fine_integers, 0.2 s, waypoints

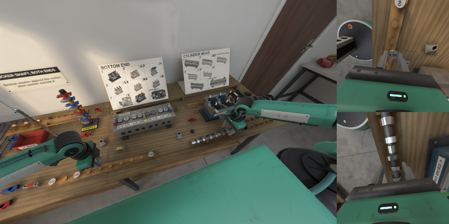R 360 -496 879, 0 0 -100, 100 -2 0, 52. L 413 249 890, 1 -1 -100, 100 -3 1, 29. Base. Camera 126 -26 1478, 62 -22 -75, -33 -94 0
36016,-49588,87856,22373,22029,-57,5231,41293,24912,88990,22429,21870,8,2942,0,0,0

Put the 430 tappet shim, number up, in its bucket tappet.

36089,-49611,87778,22450,22077,47,5231,45599,15998,91990,22495,21867,12,2163,10,-61,2
